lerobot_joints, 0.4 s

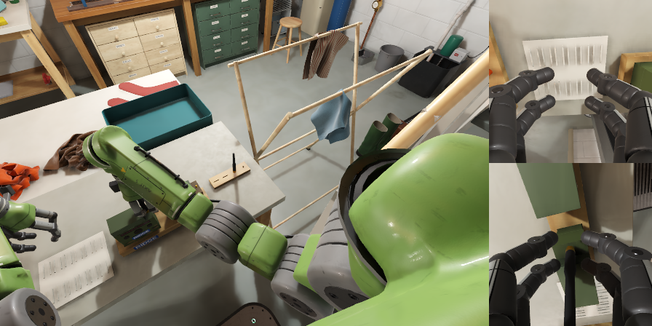R joints -26 12 57 44 120 148 -22, 531 24 1008, 0 0 -100, -98 21 0, 24, tips 19 -21 147, 18 20 146, -18 20 147, -18 -21 147. L joints 11 11 74 21 49 -134 124, 580 294 1019, 0 0 -100, -9 -100 0, 35, tips 18 25 147, 18 -26 147, -18 -26 147, -18 26 146. Torso joints 782. Base. Camera 98 -40 1623, 52 -34 -78, -54 -84 0
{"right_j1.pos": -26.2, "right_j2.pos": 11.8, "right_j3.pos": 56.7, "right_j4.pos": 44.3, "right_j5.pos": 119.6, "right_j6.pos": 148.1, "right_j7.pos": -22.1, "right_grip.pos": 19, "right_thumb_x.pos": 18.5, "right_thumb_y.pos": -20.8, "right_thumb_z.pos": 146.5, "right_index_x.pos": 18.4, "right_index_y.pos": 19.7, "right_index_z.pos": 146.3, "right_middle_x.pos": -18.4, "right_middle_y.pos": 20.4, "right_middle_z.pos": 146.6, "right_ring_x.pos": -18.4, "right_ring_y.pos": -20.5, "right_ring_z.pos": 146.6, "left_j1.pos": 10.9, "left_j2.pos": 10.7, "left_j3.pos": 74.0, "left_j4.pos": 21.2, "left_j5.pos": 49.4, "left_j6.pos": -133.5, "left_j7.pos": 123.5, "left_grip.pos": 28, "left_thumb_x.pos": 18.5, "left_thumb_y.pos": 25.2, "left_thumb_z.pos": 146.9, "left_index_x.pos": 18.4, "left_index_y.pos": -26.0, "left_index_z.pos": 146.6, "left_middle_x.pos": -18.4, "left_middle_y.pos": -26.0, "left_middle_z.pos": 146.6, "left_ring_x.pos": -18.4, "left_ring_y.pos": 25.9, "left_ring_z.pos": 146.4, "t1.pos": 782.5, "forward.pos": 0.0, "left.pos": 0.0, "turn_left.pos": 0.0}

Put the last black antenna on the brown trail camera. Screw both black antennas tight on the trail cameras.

{"right_j1.pos": -26.3, "right_j2.pos": 11.9, "right_j3.pos": 56.7, "right_j4.pos": 44.3, "right_j5.pos": 119.6, "right_j6.pos": 148.1, "right_j7.pos": -22.1, "right_grip.pos": 22, "right_thumb_x.pos": 18.5, "right_thumb_y.pos": -21.8, "right_thumb_z.pos": 146.7, "right_index_x.pos": 18.4, "right_index_y.pos": 21.5, "right_index_z.pos": 146.7, "right_middle_x.pos": -18.4, "right_middle_y.pos": 22.3, "right_middle_z.pos": 146.9, "right_ring_x.pos": -18.4, "right_ring_y.pos": -22.3, "right_ring_z.pos": 146.9, "left_j1.pos": 10.9, "left_j2.pos": 10.7, "left_j3.pos": 74.0, "left_j4.pos": 21.2, "left_j5.pos": 49.4, "left_j6.pos": -133.5, "left_j7.pos": 123.5, "left_grip.pos": 10, "left_thumb_x.pos": 18.4, "left_thumb_y.pos": 17.2, "left_thumb_z.pos": 144.3, "left_index_x.pos": 18.4, "left_index_y.pos": -15.9, "left_index_z.pos": 144.3, "left_middle_x.pos": -18.4, "left_middle_y.pos": -15.9, "left_middle_z.pos": 144.3, "left_ring_x.pos": -18.4, "left_ring_y.pos": 15.8, "left_ring_z.pos": 144.2, "t1.pos": 782.5, "forward.pos": 0.0, "left.pos": 0.0, "turn_left.pos": 0.0}
